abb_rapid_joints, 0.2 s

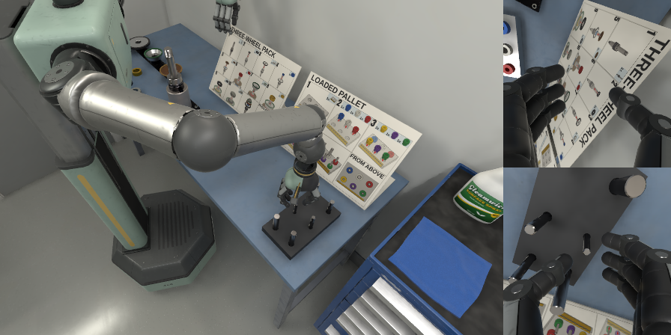R joints 105 48 -126 88 -65 11 -22, 561 -369 907, 0 0 -100, -88 48 0, 32, tips 0 -26 145, 23 25 146, 0 24 146, -23 25 146. L joints 143 49 -133 113 -78 30 16, 475 310 1126, -1 -1 -100, 63 78 -1, 50, tips 0 34 145, 23 -33 146, 0 -33 146, -23 -33 147. Torso joints 764. Base. Camera 328 -810 1667, 13 61 -78, 98 -20 0
T_ROB_R: MoveAbsJ [105.3,48.0,-126.4,88.0,-65.3,10.9,-22.4], vmax, fine, tool0;
T_ROB_R: g_MoveTo 32.0;
T_ROB_R: Set_thumb [0.0,-25.5,144.9];
T_ROB_R: Set_index [23.0,24.7,146.4];
T_ROB_R: Set_middle [0.0,24.2,146.3];
T_ROB_R: Set_ring [-23.0,24.6,146.4];
T_ROB_L: MoveAbsJ [142.8,48.7,-132.8,113.0,-77.9,30.1,15.7], vmax, fine, tool0;
T_ROB_L: g_MoveTo 50.0;
T_ROB_L: Set_thumb [0.0,34.4,144.8];
T_ROB_L: Set_index [23.0,-32.9,146.4];
T_ROB_L: Set_middle [0.0,-33.3,146.2];
T_ROB_L: Set_ring [-23.0,-32.6,146.5];
Set_torso [763.9];
Set_base [0.0,0.0,0.0];

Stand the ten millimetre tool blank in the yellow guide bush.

T_ROB_R: MoveAbsJ [102.7,47.2,-126.5,86.3,-63.4,10.2,-22.9], vmax, fine, tool0;
T_ROB_R: g_MoveTo 32.1;
T_ROB_R: Set_thumb [0.0,-25.9,145.0];
T_ROB_R: Set_index [23.0,25.2,146.2];
T_ROB_R: Set_middle [0.0,24.0,146.4];
T_ROB_R: Set_ring [-23.0,25.1,146.1];
T_ROB_L: g_MoveTo 49.4;
T_ROB_L: Set_thumb [0.0,34.1,144.8];
T_ROB_L: Set_index [23.0,-32.1,146.1];
T_ROB_L: Set_middle [0.0,-33.5,146.1];
T_ROB_L: Set_ring [-23.0,-32.3,146.5];
Set_base [-0.2,-0.1,0.0];
